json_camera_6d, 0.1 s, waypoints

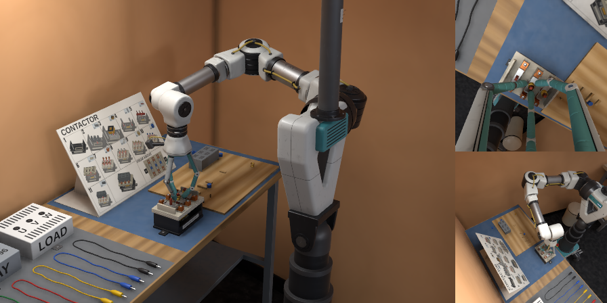R -152 132 2008, -2 91 42, 46 -37 81, 21, tips 0 -17 199, 14 8 199, -15 8 199. Base. Camera 1886, 2 -91 -42
{"arm": {"position": [-0.152, 0.132, 2.008], "rotation": [-0.888, -0.212, 0.409, 0.460, -0.367, 0.809], "gripper": 0.021, "thumb": [0.000, -0.017, 0.199], "index": [0.014, 0.008, 0.199], "middle": [-0.015, 0.008, 0.199]}, "base": [0.000, 0.000, 0.000]}

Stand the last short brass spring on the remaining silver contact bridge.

{"arm": {"position": [-0.146, 0.101, 2.002], "rotation": [-0.884, -0.211, 0.417, 0.467, -0.360, 0.808], "gripper": 0.025, "thumb": [0.000, -0.018, 0.199], "index": [0.016, 0.009, 0.199], "middle": [-0.017, 0.010, 0.200]}, "base": [0.000, 0.000, 0.000]}
